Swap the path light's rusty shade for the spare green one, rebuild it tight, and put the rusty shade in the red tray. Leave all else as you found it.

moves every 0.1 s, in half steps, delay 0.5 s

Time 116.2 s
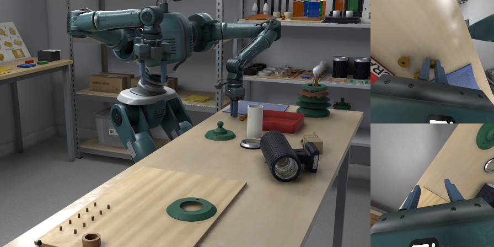C515 R472579663500600500591499542061e407533699 L553639783500600500470500595013e598550832

L500474500
L500452500
L500426500500494500500
L502404500500486500500e495446524
L504396502500482500500e494444532
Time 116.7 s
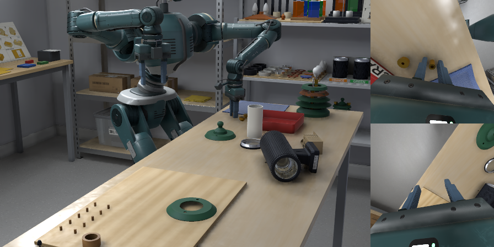C515 R472579663500600500591500542061e407533699 L553639783500600500470500595028e598550832

L508398504502480500500e492448534
L524398505502478500500
L542408508500476500500
L561424514500474500500
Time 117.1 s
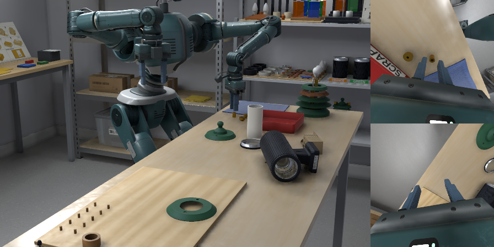C515 R472579663500600500591500542061e407533699 L553623782500600499465501594028e598542836

L579440519502474500500
L593462519500476500500
L601480522500478500500
L603492524500480500500e493514546
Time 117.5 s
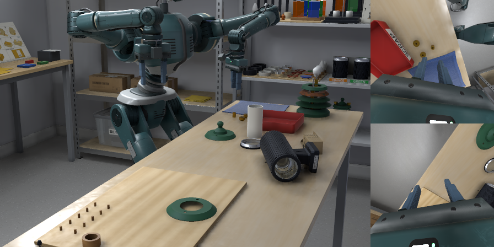C515 R472579663500600500591499542061e407533699 L557603783500600500452501588028e596532847

L603498522500480498500
L605500522500480498500
L605502522500482500500
L605500522500482498500
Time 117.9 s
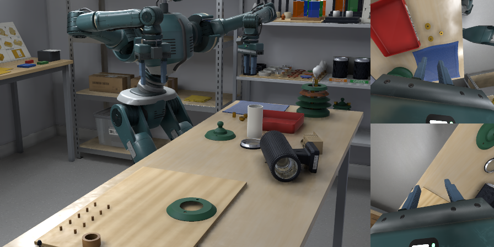C515 R472579663500600500591499542061e407533699 L576591788500600499436500577028e595534861

L605500522500480498500
L603500522500480498500e500500498
L605500522500482498500e503496488
L605498522500482498500e505496480
